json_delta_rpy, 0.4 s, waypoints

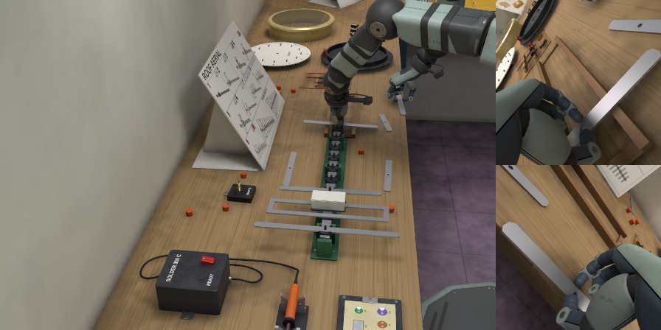R 418 -311 800, 0 0 -100, 95 32 0, 5, tips 14 26 90, 15 50 91, 5 37 56, -8 34 51. L 529 -72 817, 0 0 -100, -27 96 0, 6, tips 15 -26 90, 15 -50 92, 5 -38 53, -9 -36 47. Base. Camera 58 1465 1638, 39 -77 -51, -90 -42 -5

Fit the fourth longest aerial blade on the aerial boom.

{"right": {"position": {"x": 1.0, "y": 0.9, "z": 59.3}, "rotation": {"roll": 0.0, "pitch": 0.0, "yaw": 0.1}, "grip": 0.00, "thumb": {"thumb_x": 1.0, "thumb_y": 5.0, "thumb_z": -2.0}, "index": {"index_x": 1.0, "index_y": -5.0, "index_z": -2.0}, "middle": {"middle_x": 0.0, "middle_y": 1.0, "middle_z": -2.3}, "ring": {"ring_x": 0.0, "ring_y": 1.8, "ring_z": -3.3}}, "left": {"position": {"x": -2.0, "y": 6.5, "z": 55.5}, "grip": 0.00, "thumb": {"thumb_x": 0.4, "thumb_y": -4.3, "thumb_z": -2.0}, "index": {"index_x": 1.2, "index_y": 4.3, "index_z": -2.2}, "middle": {"middle_x": 0.0, "middle_y": 0.0, "middle_z": -0.1}, "ring": {"ring_x": 0.0, "ring_y": 0.4, "ring_z": 0.3}}}
